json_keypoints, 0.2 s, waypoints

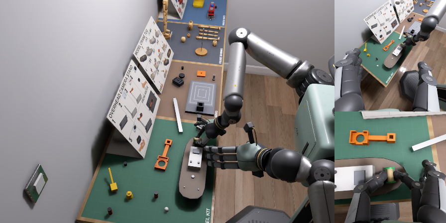R 490 -170 93, 53 -4 -85, 0 -100 5, 11, tips 0 -15 144, 23 78 145, 0 14 147, -23 78 145. L 390 158 460, 48 -60 -64, -83 -55 -11, 126, tips 0 76 145, 23 -74 147, 0 -74 147, -23 -74 147. Base. Camera 491 733 1188, 11 -69 -72, -98 -17 1
{"right": {"points": [426.1, -164.9, 194.5, 489.8, -154.9, 92.2, 489.7, -185.4, 93.7], "thumb": [0.0, -14.6, 144.4], "index": [23.0, 77.8, 145.3], "middle": [0.0, 13.6, 146.6], "ring": [-23.0, 78.4, 145.2]}, "left": {"points": [332.0, 229.9, 537.0, 329.7, 118.0, 452.2, 450.4, 198.7, 468.2], "thumb": [0.0, 75.8, 144.9], "index": [23.0, -74.1, 146.5], "middle": [0.0, -74.1, 146.5], "ring": [-23.0, -74.1, 146.5]}, "base": [0.0, 0.0, 0.000]}

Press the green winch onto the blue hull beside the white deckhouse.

{"right": {"points": [426.3, -163.8, 188.6, 490.0, -160.2, 86.5, 489.5, -180.1, 87.5], "thumb": [0.0, -5.8, 140.9], "index": [23.0, 79.3, 144.6], "middle": [0.0, -3.3, 138.8], "ring": [-23.0, 79.3, 144.8]}, "left": {"points": [332.0, 230.3, 537.2, 329.8, 118.4, 452.4, 450.5, 199.1, 468.5]}, "base": [-0.1, 0.3, 0.000]}
